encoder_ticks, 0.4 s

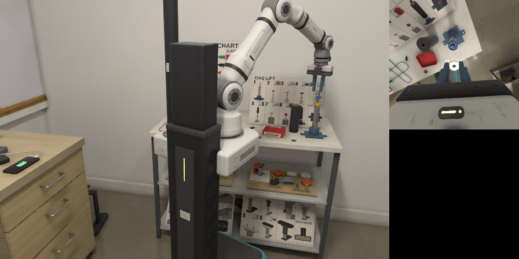R joints 20 34 85 0 62 -19, 619 -206 260, -1 0 -100, -2 -100 0, 23. Torso joints 488. Base. Camera -992 -608 606, 76 55 -34, 58 -81 0
2279,2435,3013,2050,2749,1829,23,488,0,0,2048

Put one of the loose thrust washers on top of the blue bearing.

2266,2498,2901,2050,2798,1841,0,488,0,0,2048
